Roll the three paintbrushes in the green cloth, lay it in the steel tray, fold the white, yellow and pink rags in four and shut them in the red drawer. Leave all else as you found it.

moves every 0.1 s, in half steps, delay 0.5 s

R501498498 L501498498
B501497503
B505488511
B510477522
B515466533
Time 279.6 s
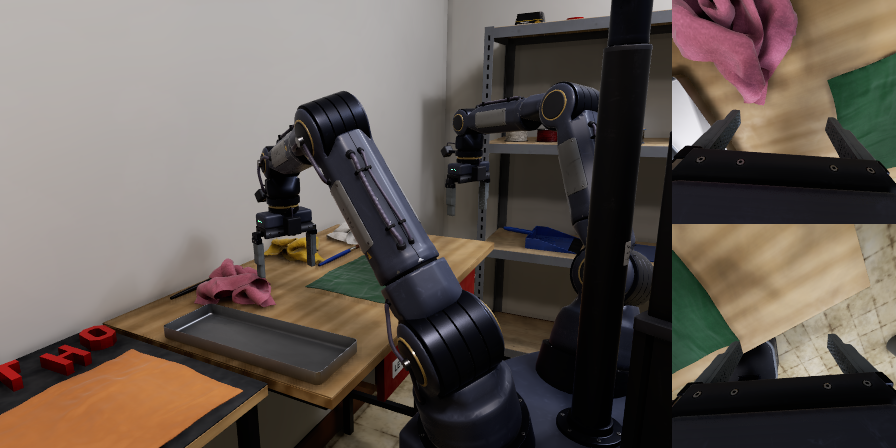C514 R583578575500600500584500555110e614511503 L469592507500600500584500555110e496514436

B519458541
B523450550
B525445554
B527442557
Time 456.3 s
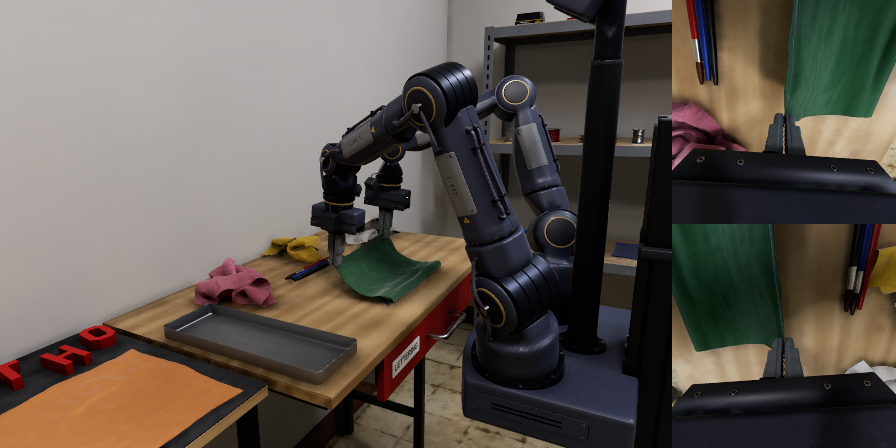C514 R527593570492600504415492552002e605505561 L494593516492600505585509448002e538504451

R473522514498500497500 L473522514499500496500
R478520514498500497500 L478520514499498496500
R484516512 L481516511
R487512509500500497500 L486512508499500498500
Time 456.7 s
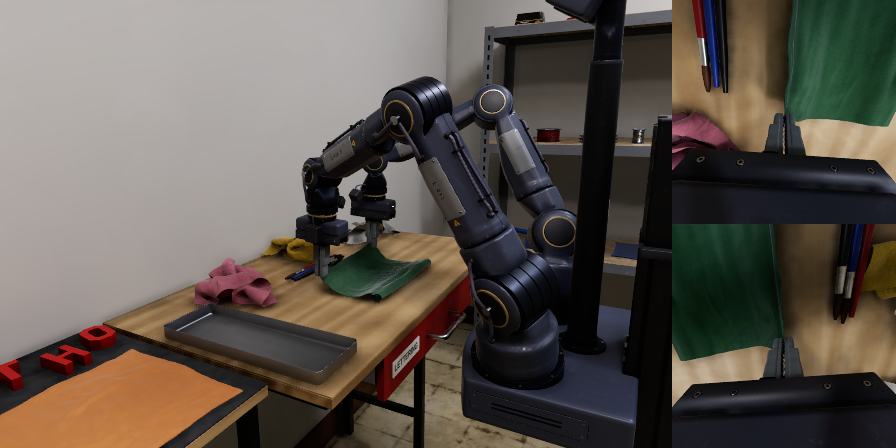C514 R519601575496600502415496552002e594510564 L486600521496600502585505448002e531508460

R490508507 L489508505
R494506505499500498500 L491506504499500498500
R497502502
hold
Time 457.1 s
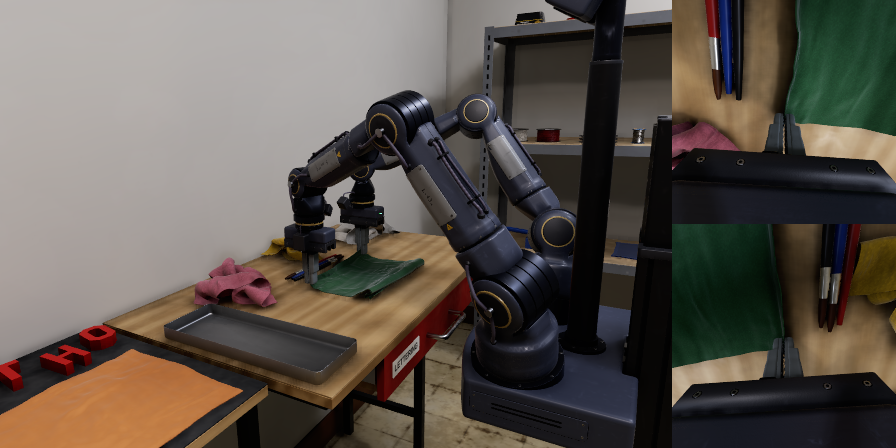C514 R513606578499600500415499552002e586516566 L480606524499600501586502449002e525514467

hold
hold
R511480495501500502500 L510480493500500503500
R521462487504500505500 L519462486502500506500
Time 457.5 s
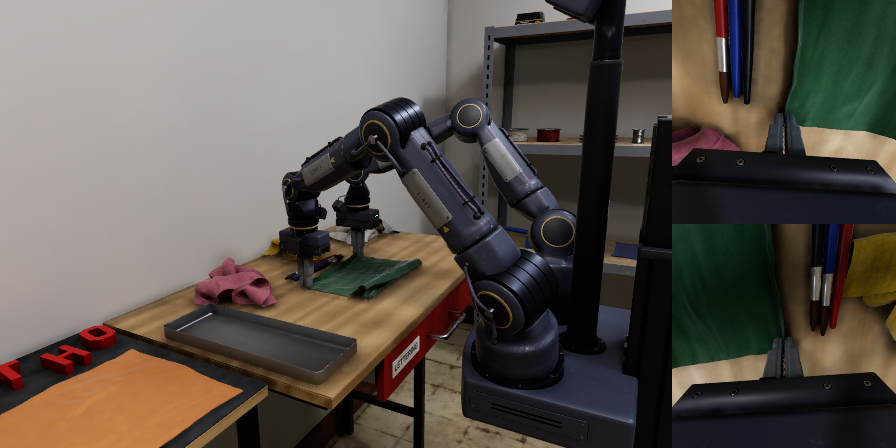C514 R511608580500600499415500552002e582518567 L478608526500600500586500449002e522516470

R529450482505500506500 L529450482505500506500
R530450480504500505500 L530450480504500505500
R531450482502500503500 L531448482501500504500
R533446481502500503500 L533446481501500504500
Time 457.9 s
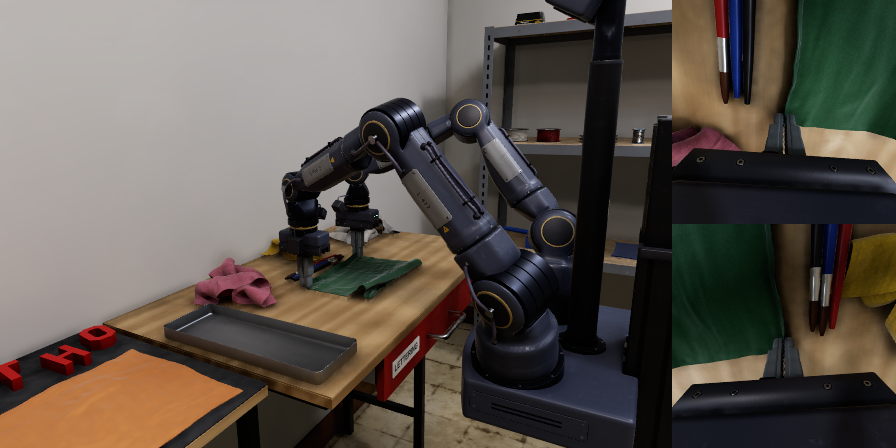C514 R511608580500600499415500552002e582518567 L478607526500600500586500448002e522516470

R536442478504500505500 L537444476504500505500
R541438475505500506500 L541438475505500506500
R546432471506500508500 L544432473506500508500
R550428471506500508500 L548428470504500509500
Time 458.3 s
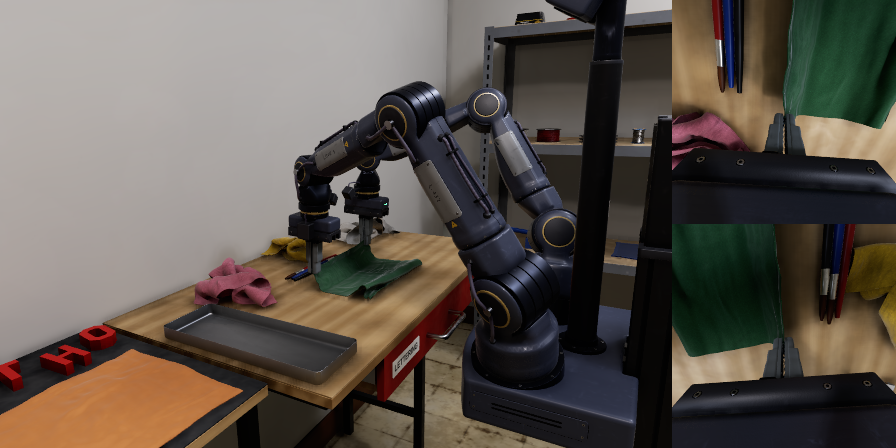C514 R517597576496600502415495552002e591512565 L484597522495600503586505448002e529510463

R552428470505500506500 L552430470503500508500
R552430470505500506500 L552430470503500508500
R548436470505500506500 L549434469505500506500
R548438470505500506500 L548438470505500506500
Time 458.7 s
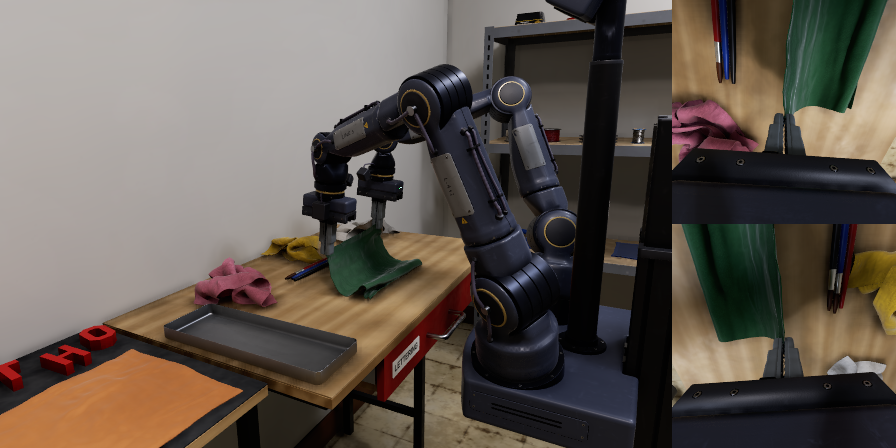C514 R525584571491599505415490552002e603506561 L492584517491599506585511449002e537505452

R546442474505500506500 L544444473503500508500
R544444475502500506500 L543444474502500506500
R543444474502500506500 L543444474504500505500
R543446474504500505500 L543446474504500505500
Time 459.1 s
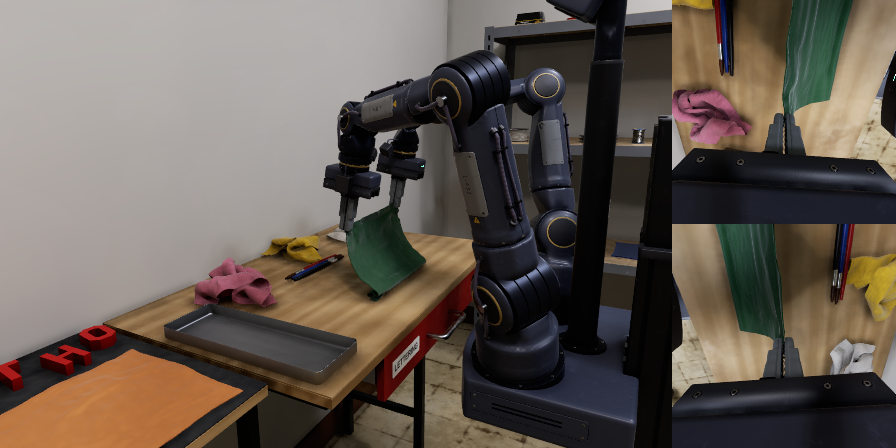C514 R535569565485598509416482551002e620502557 L503569511484598509584518449002e546501438

R541452475504500505500 L541452475502500506500
R540458476505500506500 L540458476503500508500
R538466477505500506500 L540466476505500506500
R538476477504500505500 L538476477504500505500
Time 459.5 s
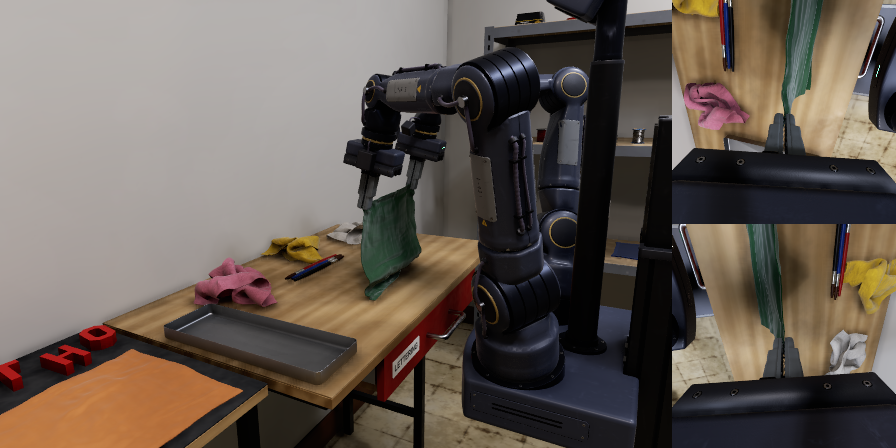C514 R545557559480597511417477551002e633502555 L512557505480597512583524450002e552502426

R536488478502500503500 L536488478502500503500
R535494480 L535494480
R532496479501500502500 L532496479501500502500
R529498482501500502500 L529498482
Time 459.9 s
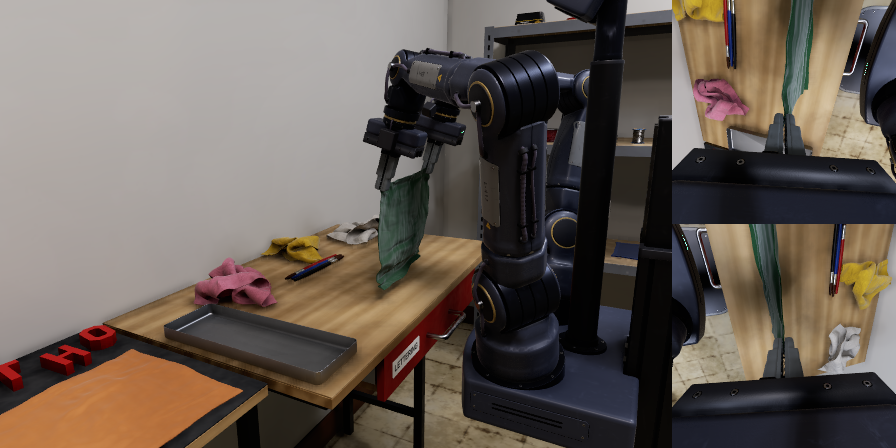C514 R553547554475596515418471550002e643504554 L521547500475596515582529451002e555504418

R517498490 L517500490
R508500497
hold
hold
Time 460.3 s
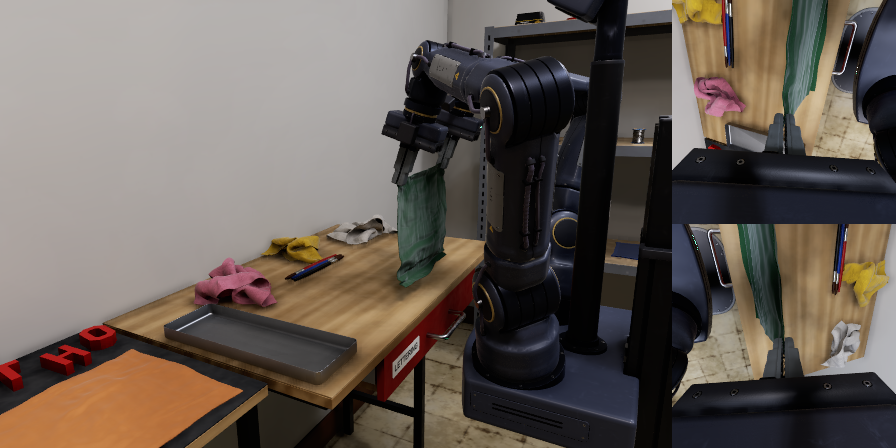C514 R561544549473595516419469549002e651506554 L528544495473595516581532451002e556506411

hold
L502498499501500502500
hold
hold
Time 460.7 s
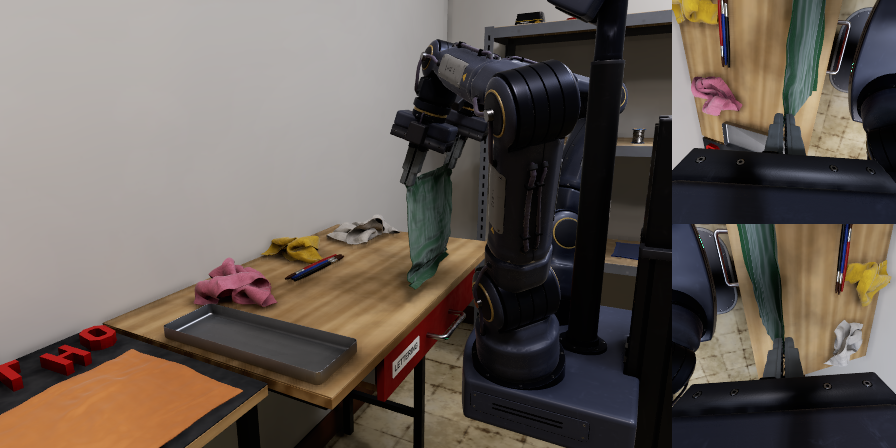C514 R564544547473595516419468549002e654507554 L531544494473595517581532451002e557507408

L500500500
hold
hold
hold
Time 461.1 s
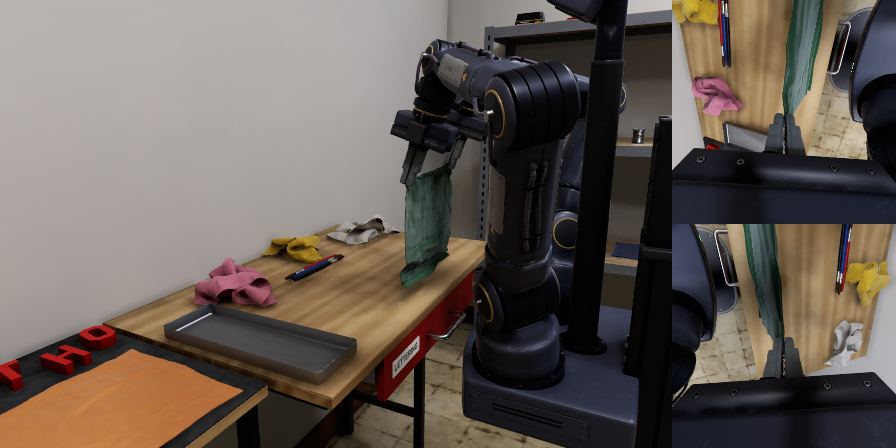C514 R564544547473595516419468549002e654507554 L531544493472594517581533451002e557507408

hold
hold
hold
hold
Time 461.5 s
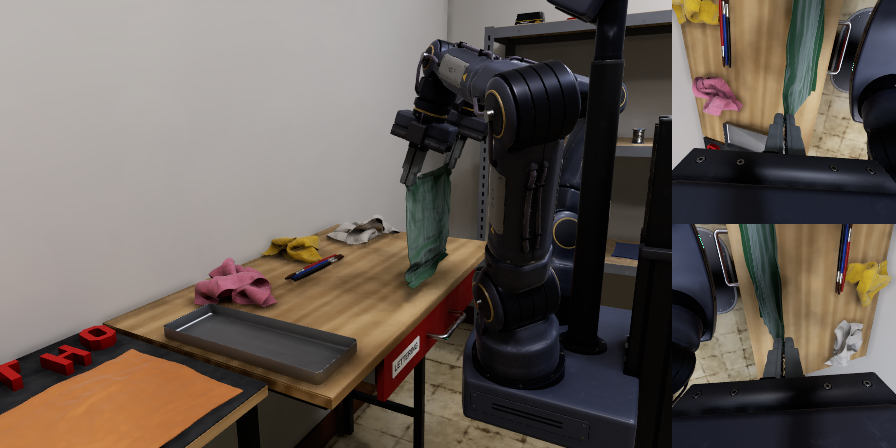C514 R564544547473595516419468549002e654507554 L531544494472594517581533451002e557507408

hold
hold
hold
hold
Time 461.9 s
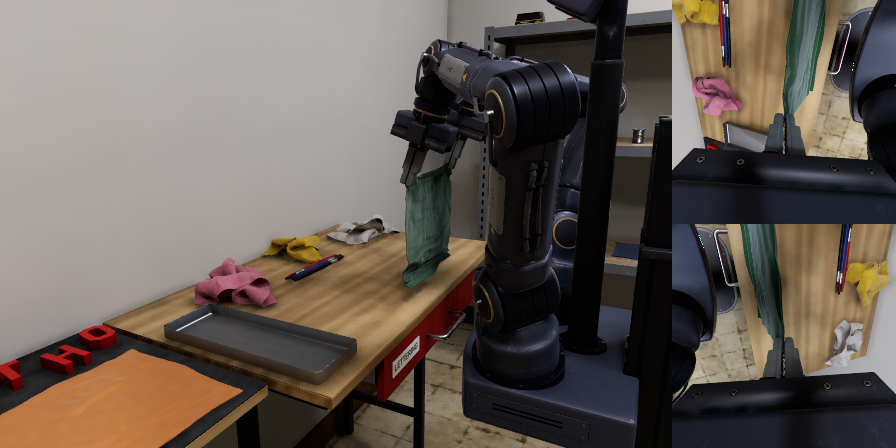C514 R564544547473595516419468549002e654507554 L531544494472594517581533451002e557507408

hold
hold
hold
hold
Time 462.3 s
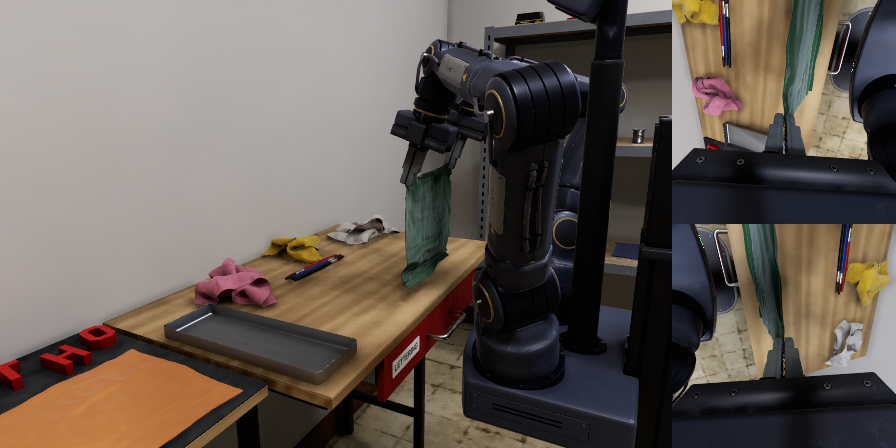C514 R564544547473595516419468549002e654507554 L531544494472594517581533451002e557507408

R500506500 L502508499
R500514500 L502516499499500498500
R502520499499500498500 L500520500
R500522500 L498520501499500498500
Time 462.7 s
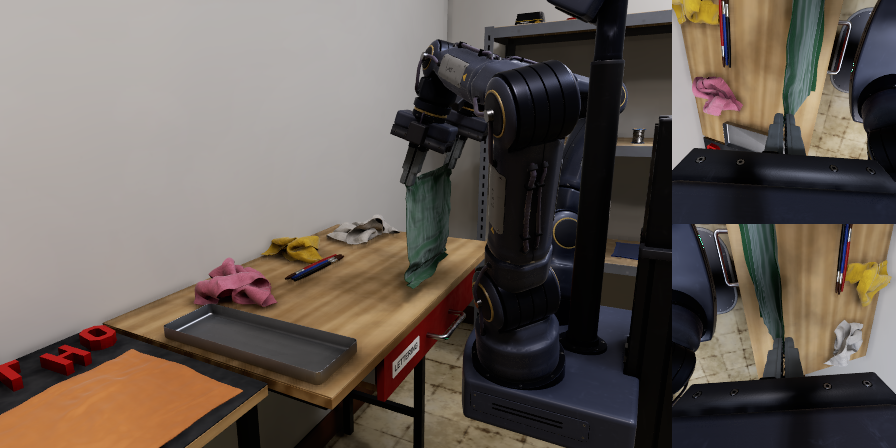C514 R564544547473595516419468549002e654507554 L531544494472594517581533451002e557507408

R492524506498500497500 L491522504498500497500
R481524511496500495500 L481524509496500495500
R473526517497500492500 L472526516495500494500
R468528521498500494500 L467528519496500495500
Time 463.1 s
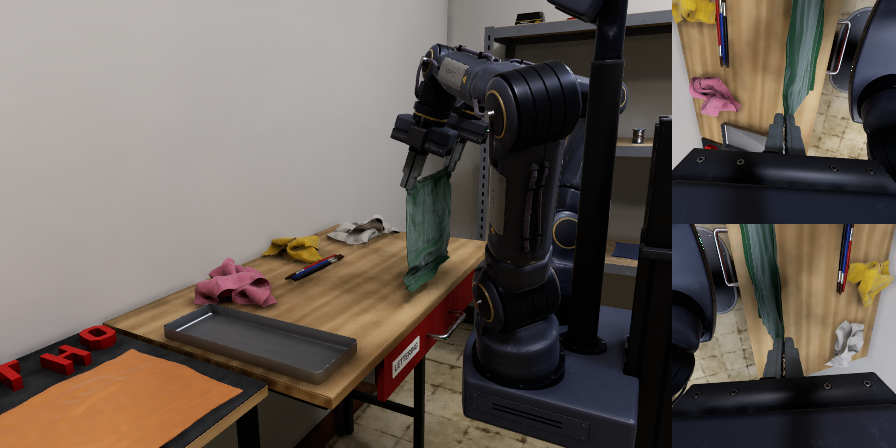C514 R564546547473595516419468549002e654507554 L531547494473595517581532451002e557507408

R465530520498500497500 L465530520498500497500
R467532519498500497500 L467532519498500497500
R470532520498500497500 L469532518498500497500
R468534521498500497500 L469534518499500496500
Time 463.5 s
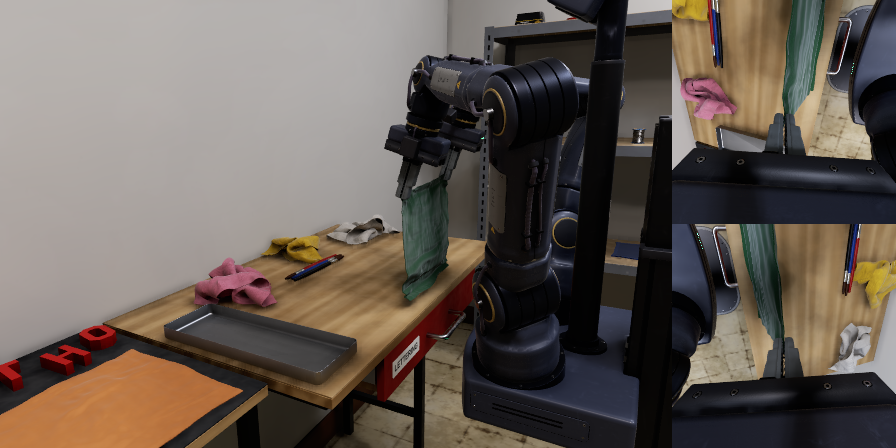C514 R561552549476596514418472550002e652507554 L529552495476596515582528450002e557506410

R468536521498500497500 L468536521499500496500
R467536519498500497500 L467538519498500497500
R467538519498500497500 L467538519498500497500
R467538519499500496500 L465538520498500497500
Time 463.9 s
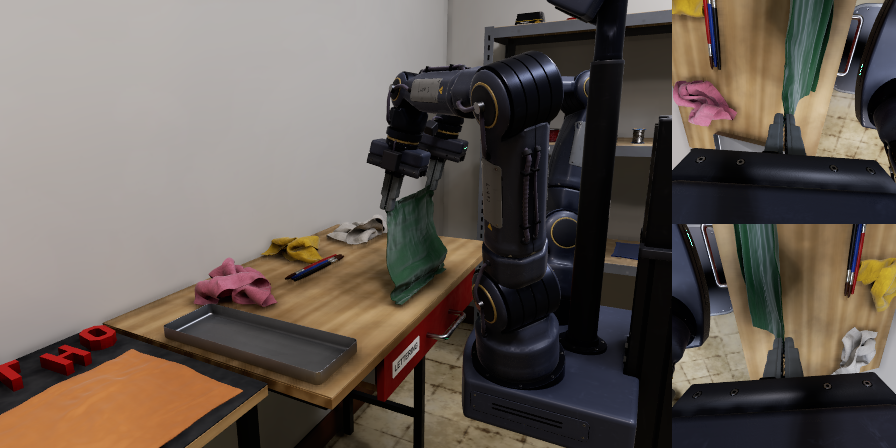C514 R554559554480597512417476550002e644504554 L521559500479597512583524450002e555504417

R468538521 L465538520498500497500
R466540522498500497500 L465540520498500497500
R466542522496500495500 L465540520498500497500
R462544523496500495500 L464542522498500497500e479500553
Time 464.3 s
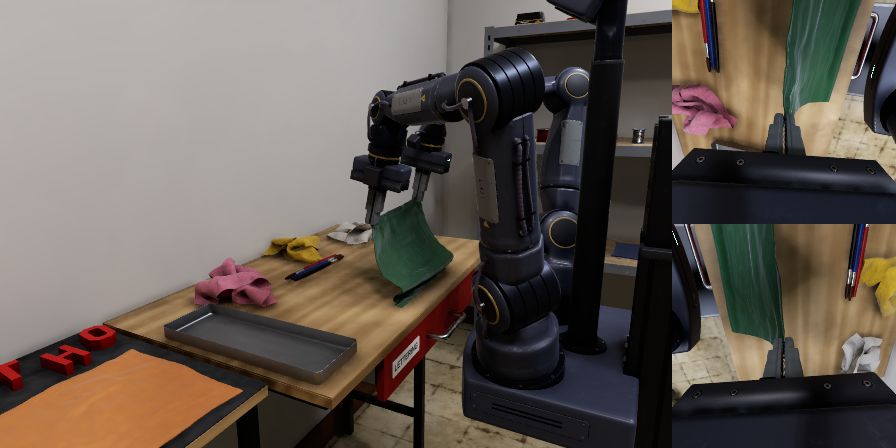C514 R546567558483598510416480551002e636502555 L514567504482598511584521449002e552502424

R462546523496500495500 L462546523496500495500e477502556
R462546523496500495500 L462546523498500494500
R460546524496500495500 L461546521498500494500
R462544523499500496500 L461544521496500495500
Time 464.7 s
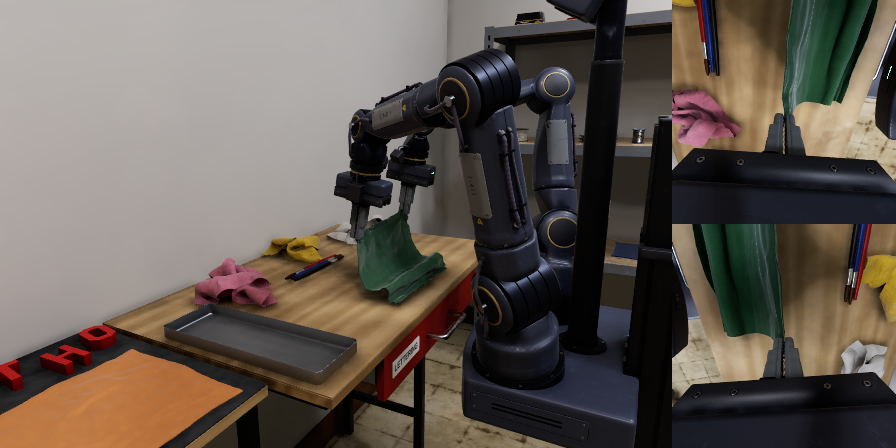C514 R539576563486599508416484551002e625502557 L506576509485599509584517449002e548501434

R465542523498500494500 L462542523496498495500
R465542523496500495500 L464542522496500495500
R466538522498502497500 L465538520498500497500
R469534518498500497500 L469534518498500497500
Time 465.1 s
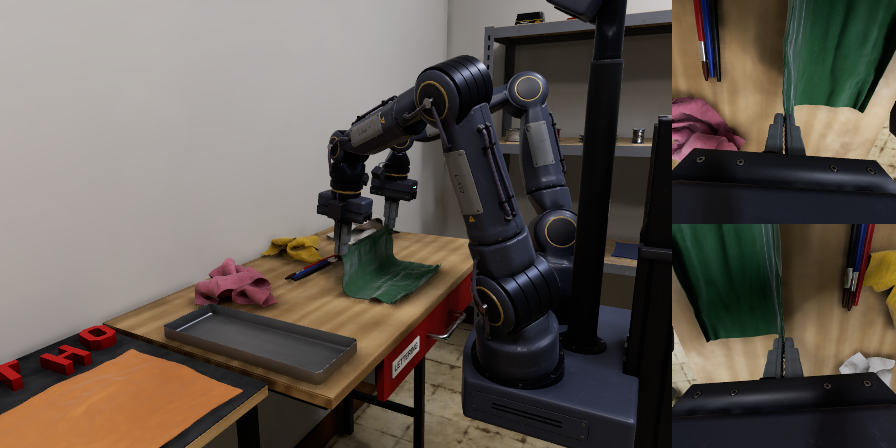C514 R529588569491599505415490552002e608504560 L496588515490599506585511448002e540503448

R469532518498500497500 L470532517498500497500
R471530518498500497500 L470530517498500497500
R475526516499500496500 L473526514498500497500
R478522514499500496500 L478522514499500496500
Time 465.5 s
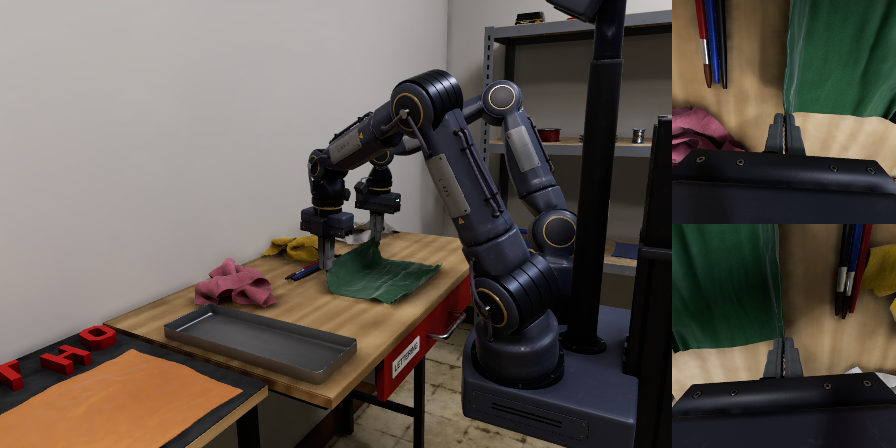C514 R521596573494600503415494552002e599508563 L489596519494600503585507448002e534506457

R483518510 L483518510
R487514509499500498500 L486514508499500498500
R490510507499500498500 L489510505
R492508506 L492508503499500498500
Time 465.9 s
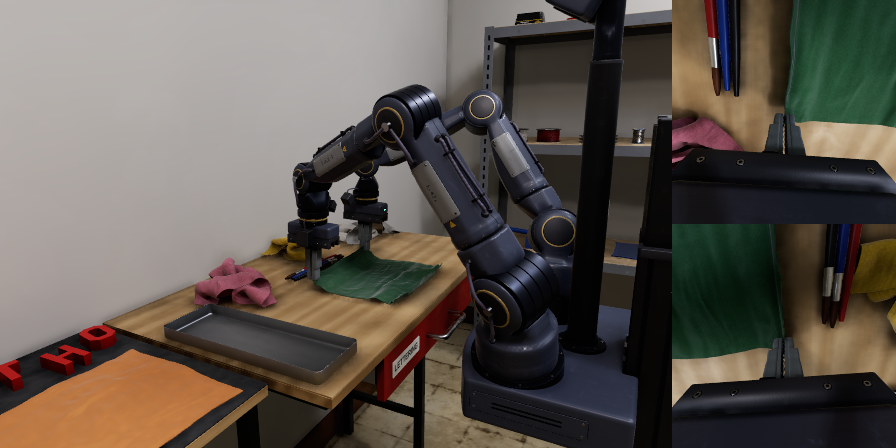C514 R515603577497600501415497552002e589513566 L482603523497600501586503448002e528511465

L496502501
hold
hold
hold
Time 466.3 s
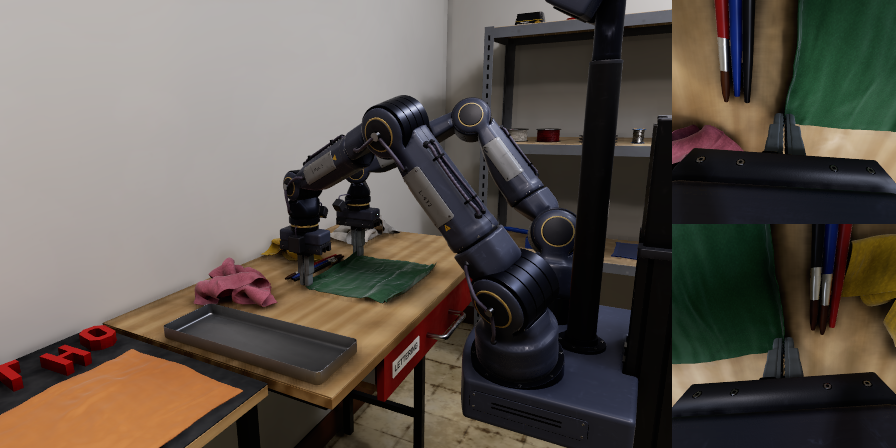C514 R511607580499600500415499552002e583518567 L478607526499600501586501448002e524515469

R502500499499500498516 L502500499500500500516
hold
R502500499500500500500
R502498499 L502498499
hold
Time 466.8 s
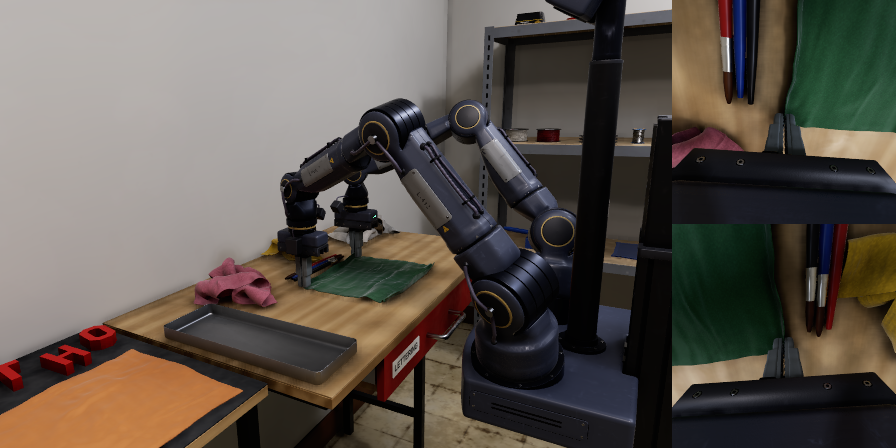C514 R510608580500600500415500552002e581519568 L477608526500600500586501448002e522517470

hold
R502496499 L502496499
R502480499 L502484499
R502464499500500500504 L502468499500500500504
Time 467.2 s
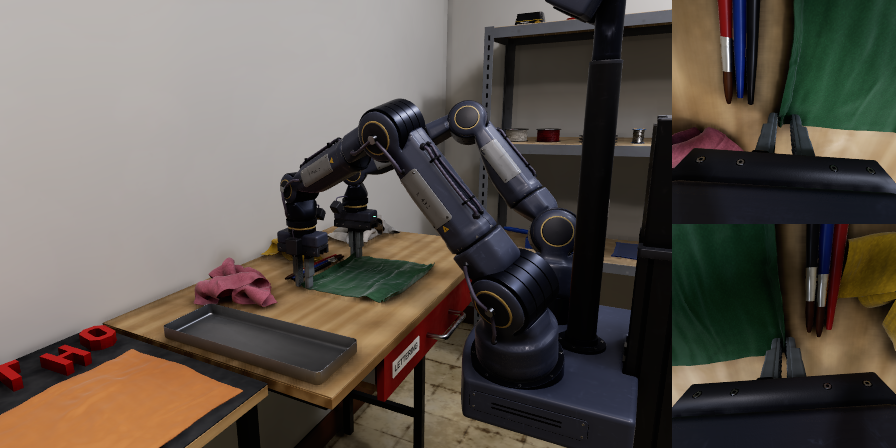C514 R510608580500600499415500552013e581519568 L477608526500600500586500448018e522517470

R502456499 L500458497
R499458498500500500510 L499456496
R491472491500502500500 L505466489
R480490483500502500506 L512476486
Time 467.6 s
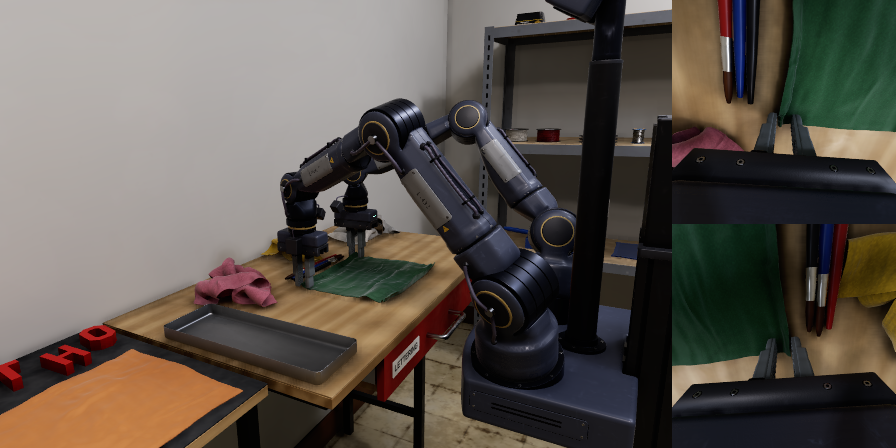C514 R510608580500600499415500552018e581519568 L477608526500600500586500448018e522517470

R463496470500502500500 L524482478
R449496458500504500506 L533484471
R439498450 L543484464
R435498448500504500506 L548486460
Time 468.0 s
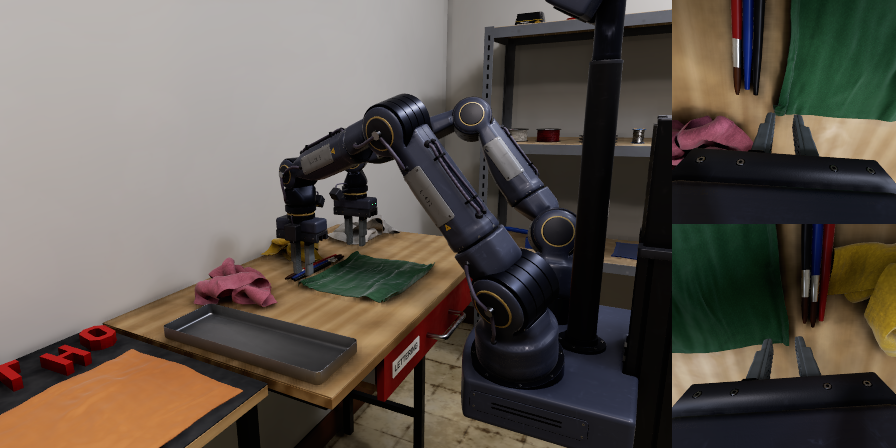C514 R509599580500600499415500552028e583517567 L477599526500600500586500448022e524515468

R436498450501504502500 L552488460
R443498455501504502506 L555490460
R456498463 L557492459
R470498475500502500500 L550496463
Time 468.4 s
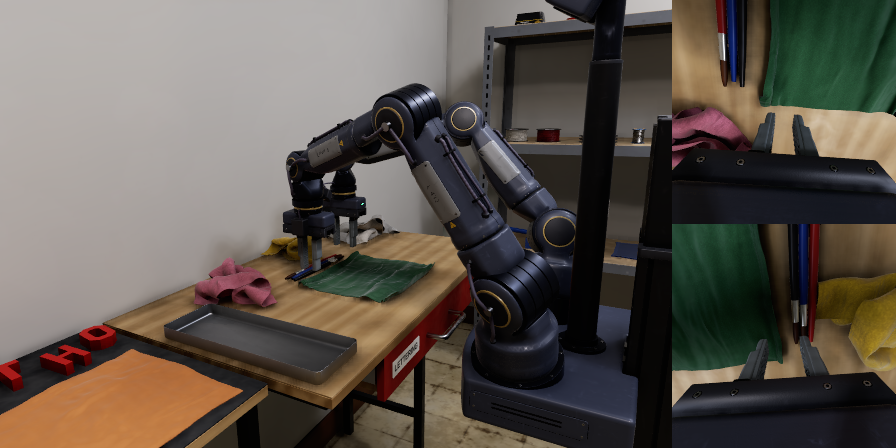C514 R500598573501600499416501554040e577520564 L482595520500600501586501448022e527511463

R482502486 L548498467
R492508493 L548498467
R499514496 L548498467
R499520496 L550500466
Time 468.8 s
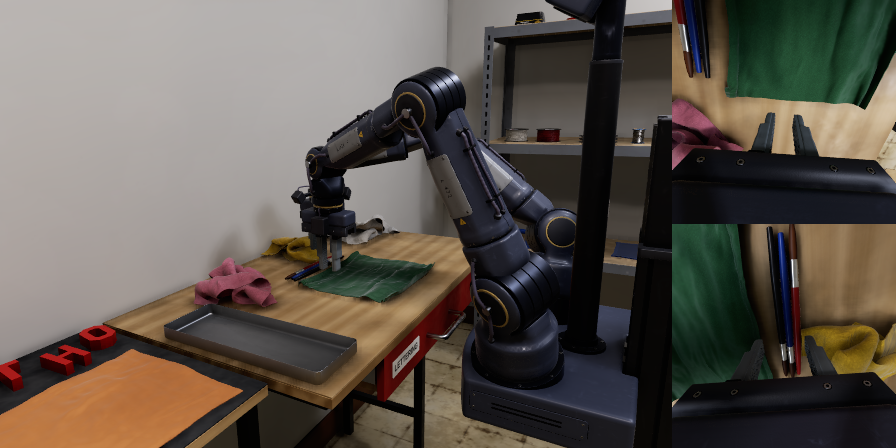C514 R487598563500600500418500557052e565527557 L493593512500600501586501448022e535505453

R499524498 L548502467
R500528500 L549502469
R499532498 L552502470
R500532497 L548504470
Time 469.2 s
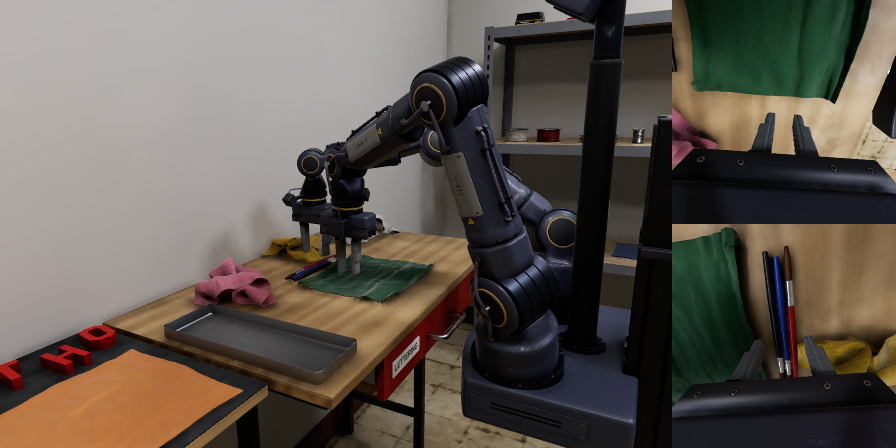C514 R483599560501600500418501557052e560531555 L504593504500600501586501448022e541503444

R502518499 L529502482
R503504500 L512500493
hold
hold
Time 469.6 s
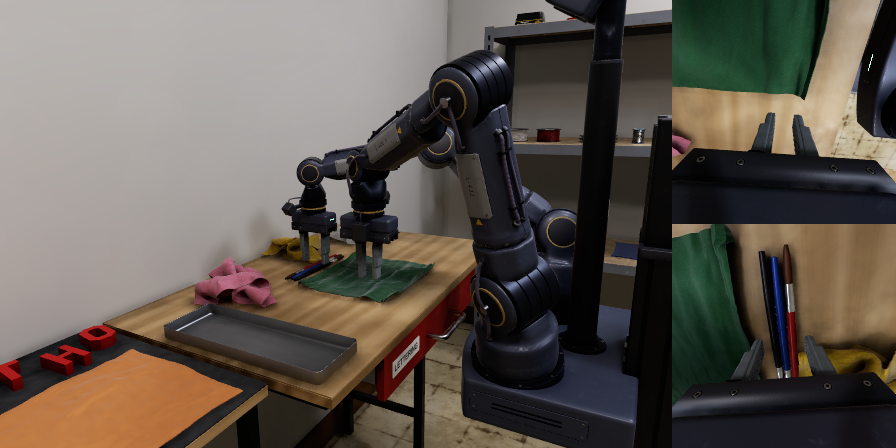C514 R482605559500600500418501557052e559532555 L514594497500600501586501448022e546501435

R502498499
hold
L501498502
L502498503
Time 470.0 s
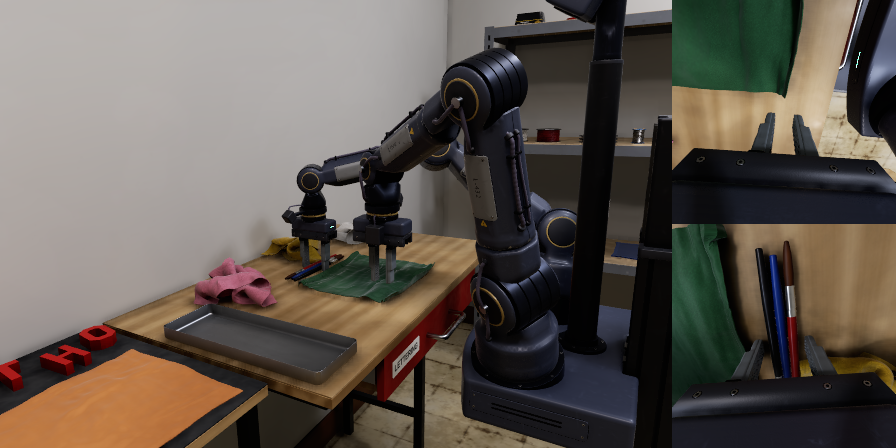C514 R482609559501600500418501557052e559534555 L519594494500600500586500448022e549501430

hold
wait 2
R503498500500502500494
hold
hold
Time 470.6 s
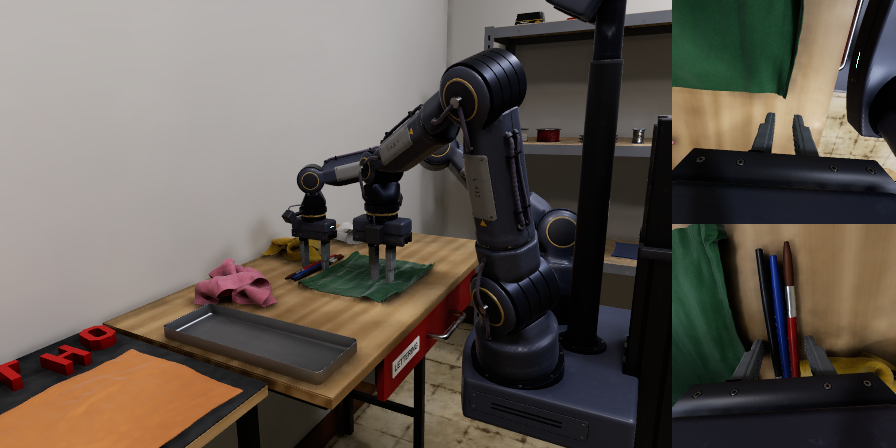C514 R482609559500600500418500557052e559534555 L519594494500600500586500448022e549501430

R502500499500498500494
hold
hold
R501498502500502503494
hold
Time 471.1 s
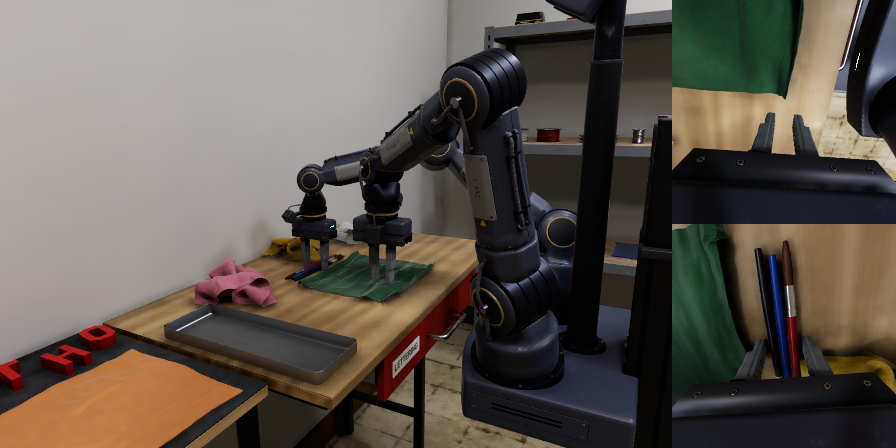C514 R482609559501600500418501558046e559534555 L519594494500600500586500448022e549501430

R503498500500500500494
hold
R502498499500500500494
R502498499500500500500
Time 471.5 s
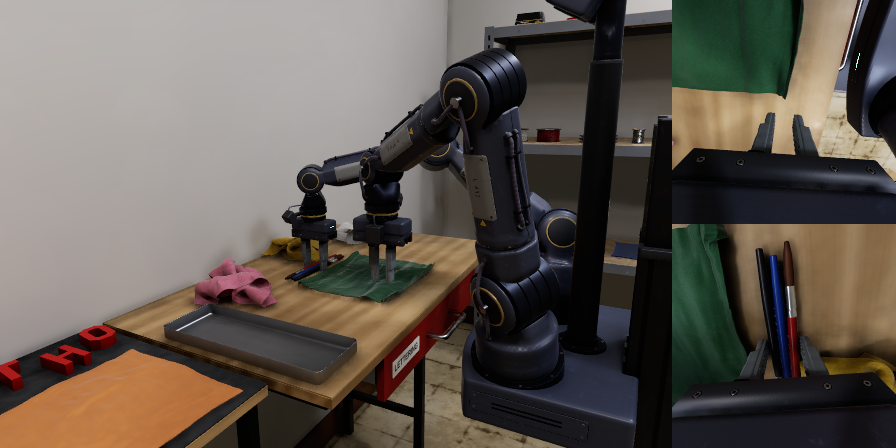C514 R482609559500600500418501557035e559534555 L519594494500600500586500448022e549501430

hold
hold
hold
hold
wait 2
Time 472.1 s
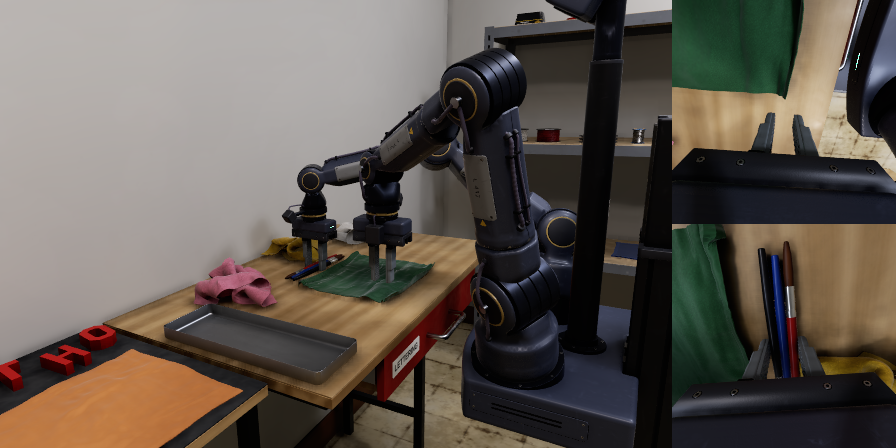C514 R482609559500600500418500558034e559533555 L519594494500600500586500448022e549501430

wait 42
R502490499500500500507
R503484498
R503482498
R505484496
R511484495
R517484490500498500500
R527484486
R531488482500498500500e524470492
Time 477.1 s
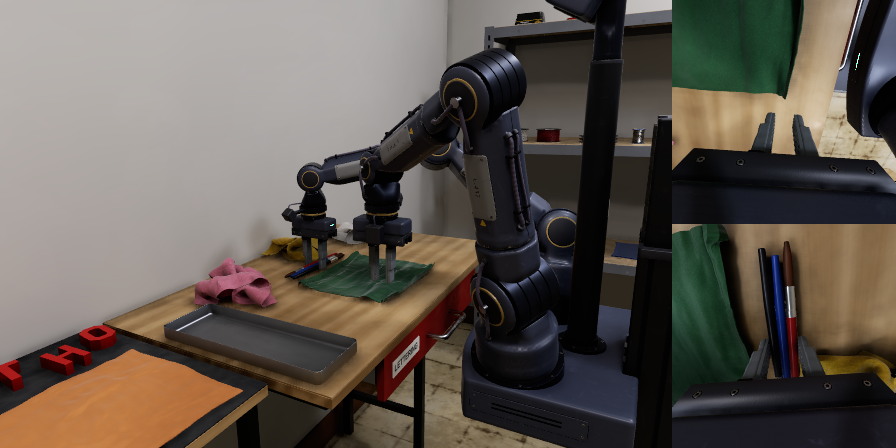C514 R482607559500600500418500558034e559533555 L519594494500600500586500448022e549501430

R533492481
R536496478500498500500
R541500478500498500500
R544500475500498500500
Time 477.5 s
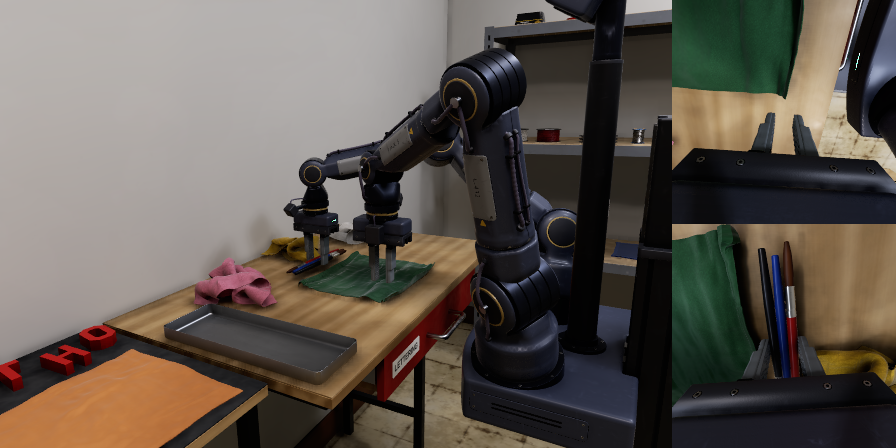C514 R485604557500600500418500557035e562529555 L519594494500600500586500448022e549501430

R546498471500498500500
R548498470500498500500
R549500472
R547500473500498500500
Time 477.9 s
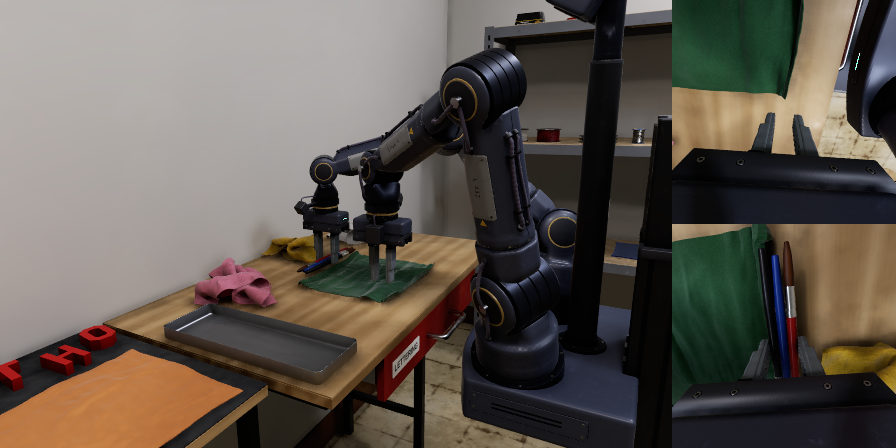C514 R491603554500600500417500556035e567524554 L519594494500600500586500448022e549501430

R544500473
R543500474499498498500
R541500478499498498500
R535500480500498500500
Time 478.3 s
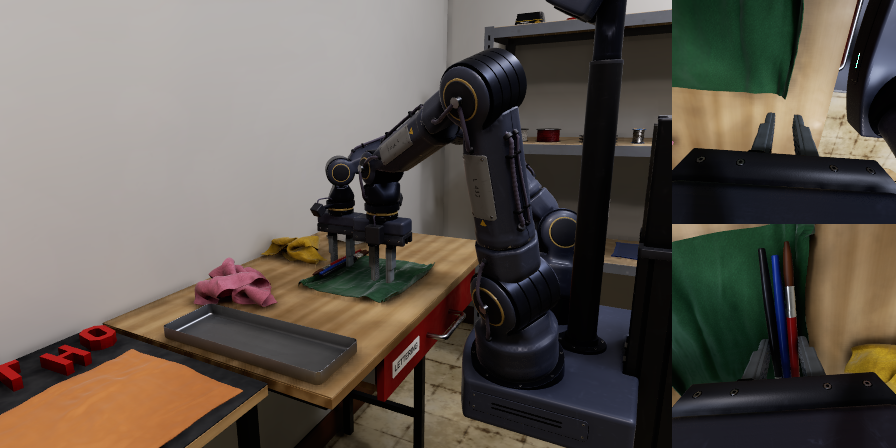C514 R501603548500600500416500555035e574517553 L519594494500600500586500448022e549501430

R531502482
R530504483
R525506484
R524508485
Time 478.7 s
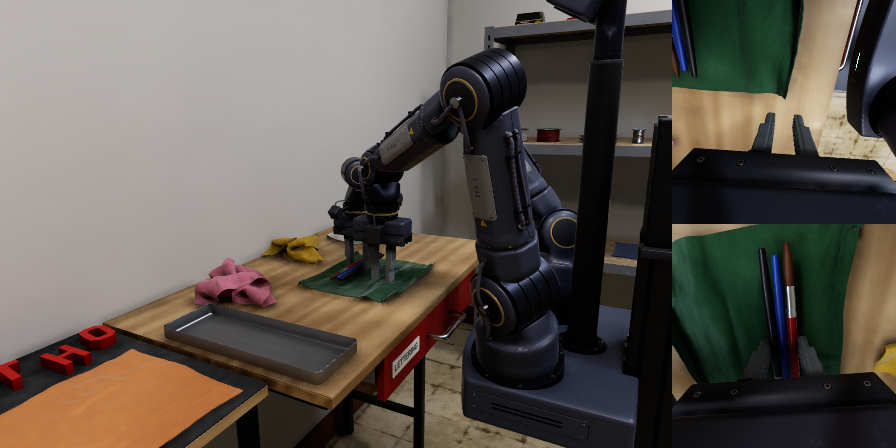C514 R511604541500600500416500553035e582511552 L519594494500600500586500448022e549501430

R521510487
R516508491
R509508496
R504506499
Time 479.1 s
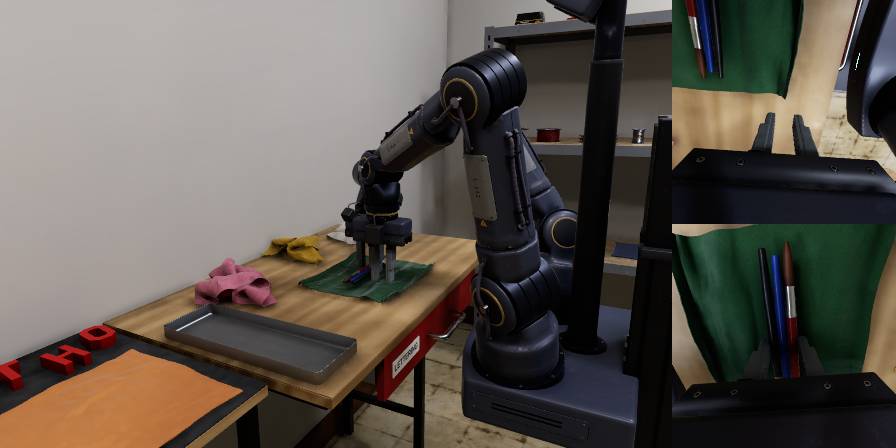C514 R517604538500600500415500553035e585510551 L519594494500600500586500448022e549501430

R503506500
R502506499
hold
hold
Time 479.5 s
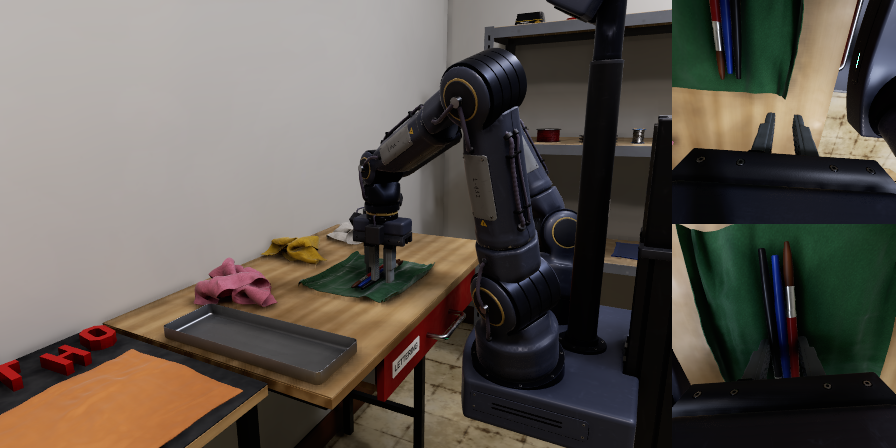C514 R521607535500600500415500553035e587509551 L519594494500600500586500448022e549501430

hold
R503498500500500500510
R503498500500500500506
hold
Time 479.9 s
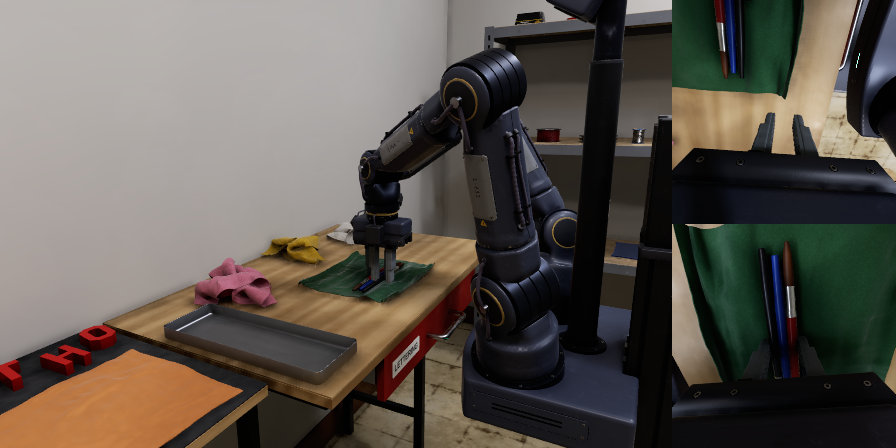C514 R521608535500600500415500553035e586509551 L519594494500600500586500448022e549501430

hold
R500494500
R500482500
R503470500500498500500
R504464502
R505464504500500500497
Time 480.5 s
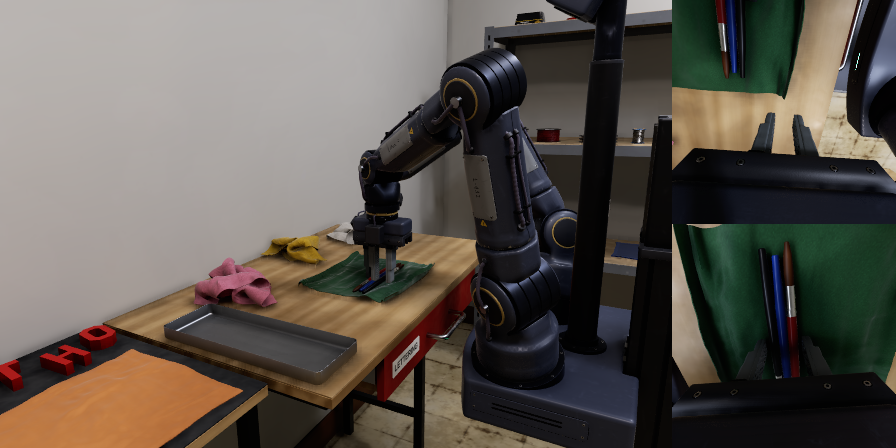C514 R521608535500600500415500553041e586509551 L519594494500600500586500448022e549501430

R508474504
R515486507 L503500500
R524492512 L504502502
R533490518500500500497 L505502504
